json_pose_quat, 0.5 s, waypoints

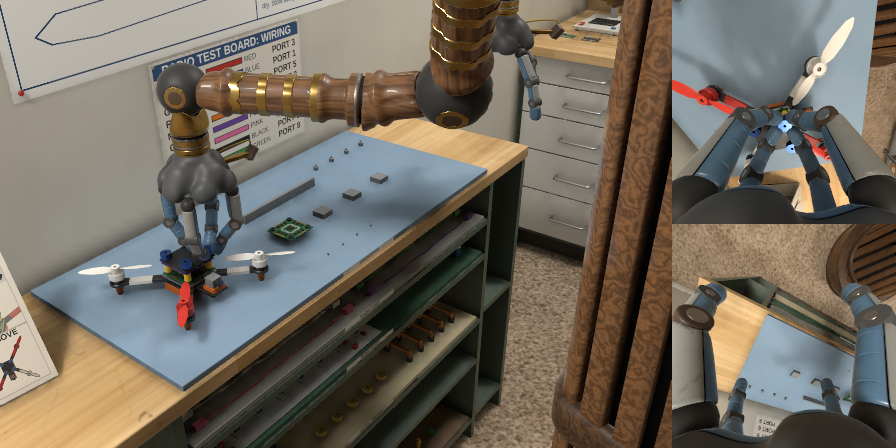R 602 -354 1061, 0 0 -100, 0 100 0, 195, tips 0 -110 179, 109 0 179, 0 109 179, -109 0 179. L 589 343 955, 1 -1 -100, -66 -75 0, 15, tips 0 17 179, 16 0 178, -1 -17 179, -19 0 179. Base. Camera -449 736 1598, 73 -47 -49, -55 -83 -3
{"right": {"position": [0.602, -0.354, 1.061], "rotation": [0.001, 0.000, -1.000, -0.001], "gripper": 0.195, "thumb": [0.000, -0.110, 0.179], "index": [0.109, 0.000, 0.179], "middle": [0.000, 0.109, 0.179], "ring": [-0.109, 0.000, 0.179]}, "left": {"position": [0.589, 0.343, 0.955], "rotation": [0.003, 0.937, -0.350, 0.004], "gripper": 0.015, "thumb": [0.000, 0.017, 0.179], "index": [0.016, 0.000, 0.178], "middle": [-0.001, -0.017, 0.179], "ring": [-0.019, 0.000, 0.179]}, "base": [0.000, 0.000, 0.000]}

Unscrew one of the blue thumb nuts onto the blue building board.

{"right": {"position": [0.602, -0.353, 1.061], "rotation": [0.002, 0.000, -1.000, 0.000]}, "left": {"position": [0.590, 0.345, 0.955], "rotation": [0.002, 0.982, 0.190, -0.002], "gripper": 0.001, "thumb": [0.000, 0.008, 0.174], "index": [0.007, 0.000, 0.173], "middle": [0.000, -0.005, 0.173], "ring": [-0.007, -0.001, 0.173]}}
